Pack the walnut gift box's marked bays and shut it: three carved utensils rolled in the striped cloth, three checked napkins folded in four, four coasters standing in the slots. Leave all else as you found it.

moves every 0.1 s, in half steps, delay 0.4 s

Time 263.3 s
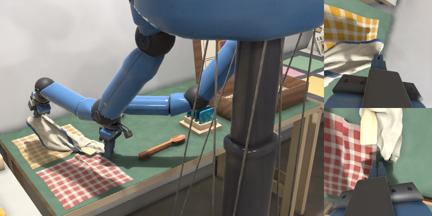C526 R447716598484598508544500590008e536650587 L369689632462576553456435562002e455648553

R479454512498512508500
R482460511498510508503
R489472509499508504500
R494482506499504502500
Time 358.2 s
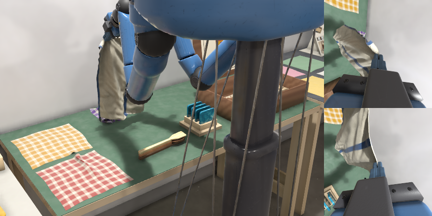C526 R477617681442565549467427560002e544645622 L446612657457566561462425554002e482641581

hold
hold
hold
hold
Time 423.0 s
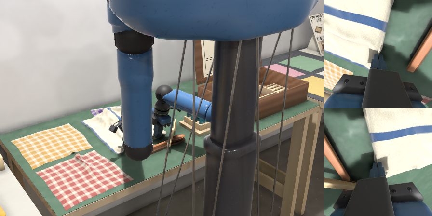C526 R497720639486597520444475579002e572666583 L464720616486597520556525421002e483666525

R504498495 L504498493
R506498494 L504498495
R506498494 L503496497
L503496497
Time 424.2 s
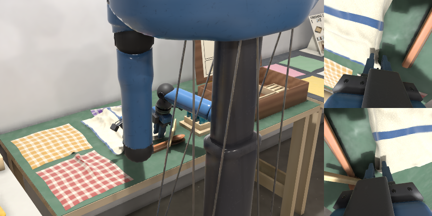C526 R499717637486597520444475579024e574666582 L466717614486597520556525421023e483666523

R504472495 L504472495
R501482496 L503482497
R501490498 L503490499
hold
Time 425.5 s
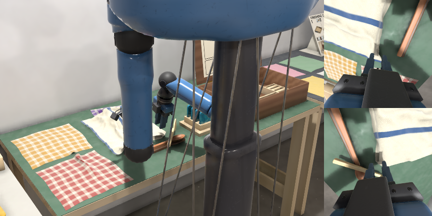C526 R501704635486597519443476578024e575666582 L467704612486597520556525421023e483666523

R521502506495474494500 L464490482
R521502506494474492500 L463490484498500499500
R522502509494474492500 L464490482
R520502508494474492503 L463490484498500499500
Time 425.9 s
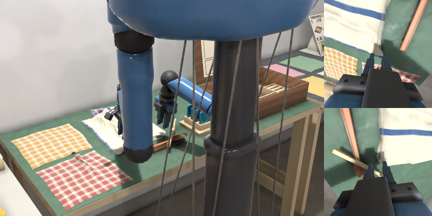C526 R504705636487598514431481570028e574666582 L461703609487597519556523421023e483666522

R521502506494474492500 L464492482496500499500
R521504506496474492500 L464490482
R517508505496474492500 L465490483498500499503
R511512504498474493500 L465490483498500499500
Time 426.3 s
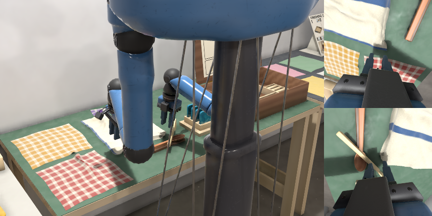C526 R509705638490599507417488555031e573666582 L453700605488598518556521420026e483666522

R507514504497474495500 L464490482498500499500
R505516504497474495500 L463490484498500499500
R505514504500476494500 L467492486498500499500
R503512503500480494500 L473494487498500499500
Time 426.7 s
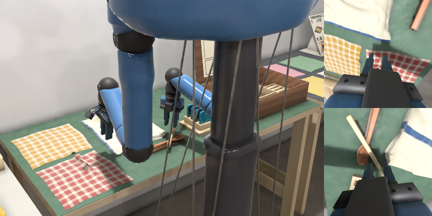C526 R513707639495600502407495538031e572666583 L445698601489598516556519420026e483666523

R501510503499486497500 L480494490498500499500
R502506501498490499500 L489496495
hold
hold
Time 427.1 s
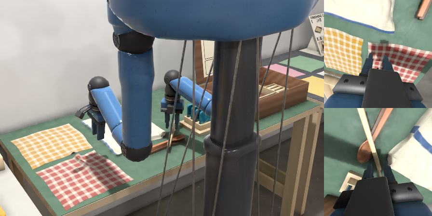C526 R514710640499600501402499519031e571666584 L437697598490598515557518419029e482666524

L500500500
hold
R500500500
R499502502
R501506503501500498495
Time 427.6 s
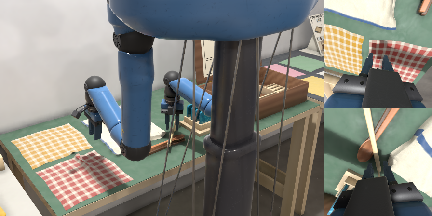C526 R514711640500600499401500513031e570666585 L435696597490598514556517419029e481666525

R501510504
R501514504502500501492
R501518504
R501518503
R502516501
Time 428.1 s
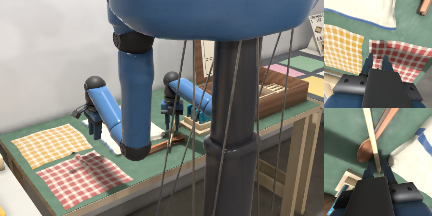C526 R514712640501600500401501513031e570666585 L435696597490598514556517419029e481666525

R500512500
R500508500
R500504500
hold
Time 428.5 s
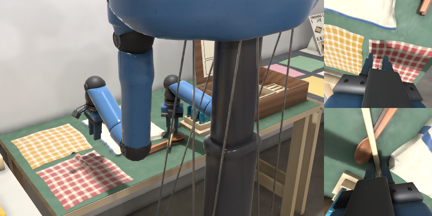C526 R515716641500600500401500513023e570666585 L435696597490598514556517419029e481666525

hold
R500500500500500500494
hold
hold
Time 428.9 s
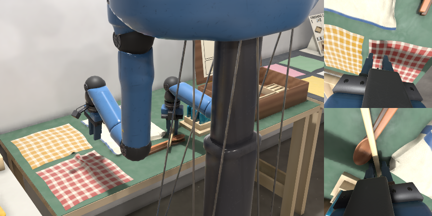C526 R515718641500600500401500513023e571666585 L435696597490598514556517419029e481666525

R500498500500500500494
hold
R500500500500500500496
hold
R500500500500500500496
hold
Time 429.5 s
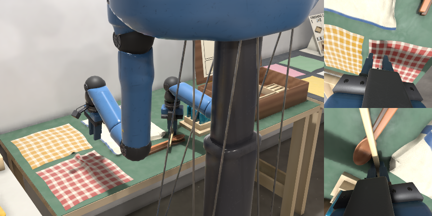C526 R515718641500600500401500513012e571666585 L435696597490598514556517419029e481666525

hold
R500492500
R500482500
R500468500
R498458499
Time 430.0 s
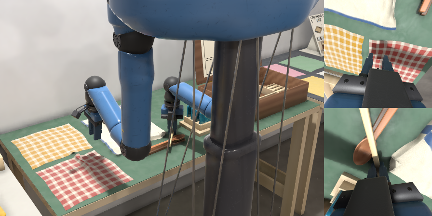C526 R515718641500600500401500513012e571666585 L435696597490598514556517419029e481666525

R491456503501504503500
R481460509502510507500
R467472513507518511500
R457484516510522514500
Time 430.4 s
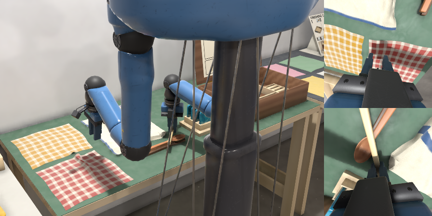C526 R515714641500600501401500513012e570666585 L435696597490598514556517419029e481666525

R452490519510522516500
R450490520510524516500
R452488521512524516500
R452490519512524516500
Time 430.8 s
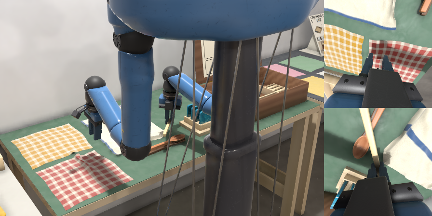C526 R510706643496600504402495521012e568666587 L435696597490598514556517419029e481666525

R452490521512524516500
R452488521512524516500
R454494519512524516500
R455504517512522514500
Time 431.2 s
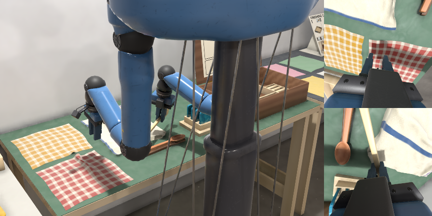C526 R499703648486598514409482537012e566665588 L435696597490598514556517419029e481666525

R455512517515522511500
R454518515516524509500
R454520515516524509500
R455522516518524510500
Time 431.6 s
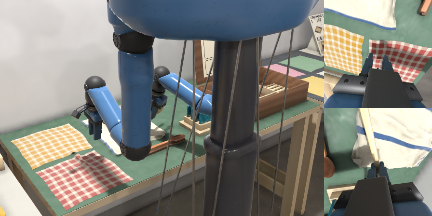C526 R489702652478594526420468551012e563665590 L435696597490598514556517419029e481666525

R455520516517524512500
R458520514515522511500
R460518513516520509500
R466516508512518508500
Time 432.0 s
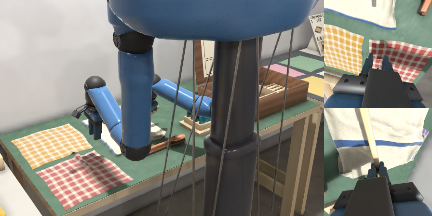C526 R479706656477589540433456560012e560665591 L435696597490598514556517419029e481666525

R477510506509512505500
R488504505505508504500
R493502502
hold
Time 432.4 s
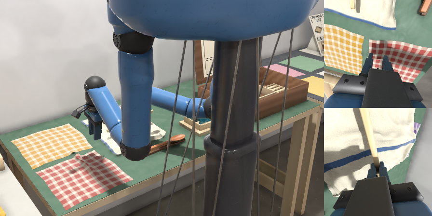C526 R469710659479581555448443564012e553664592 L435696597490598514556517419029e481666525

hold
hold
hold
R502502501
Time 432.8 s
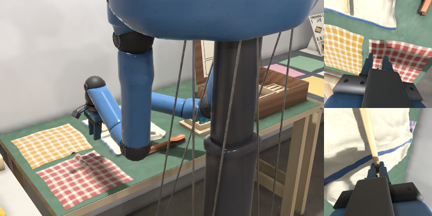C526 R465712660481578560454439565012e550663593 L435696597490598514556517419029e481666525

R502508501500498500500
R500512500
R500512500500496500500
R500514500
R501514498500498500500
R500512500500498500500
